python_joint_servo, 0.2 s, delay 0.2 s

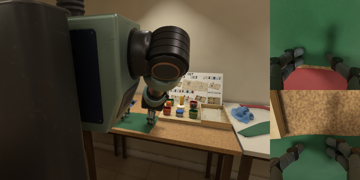R joints 45 -14 44 -9 -89 -165, 623 -99 18, 0 1 -100, -100 8 1, 45, tips 0 -32 145, 12 31 147, -12 30 146. L joints 50 -13 34 -8 -85 7, 638 102 19, -1 -1 -100, -100 7 0, 45, tips 0 32 146, 12 -30 147, -12 -30 147. Torso joints 737. Base. Camera -313 -274 510, 92 28 -28, 29 -96 -2
right.servo_j([0.784, -0.241, 0.762, -0.158, -1.560, -2.888])
right.gripper.move(0.045)
right.move_thumb(0.000, -0.032, 0.145)
right.move_index(0.012, 0.031, 0.147)
right.move_middle(-0.012, 0.030, 0.146)
left.servo_j([0.881, -0.226, 0.592, -0.135, -1.487, 0.116])
left.gripper.move(0.045)
left.move_thumb(0.000, 0.032, 0.146)
left.move_index(0.012, -0.030, 0.147)
left.move_middle(-0.012, -0.030, 0.147)
torso.move(0.737)
base.move(0.000, 0.000, 0.000)

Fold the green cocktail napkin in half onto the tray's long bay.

right.servo_j([0.788, -0.241, 0.747, -0.156, -1.549, -2.886])
right.move_thumb(0.000, -0.031, 0.145)
right.move_index(0.012, 0.031, 0.146)
left.servo_j([0.893, -0.225, 0.562, -0.132, -1.469, 0.120])
left.move_thumb(0.000, 0.031, 0.146)
left.move_index(0.012, -0.031, 0.147)
left.move_middle(-0.012, -0.031, 0.147)
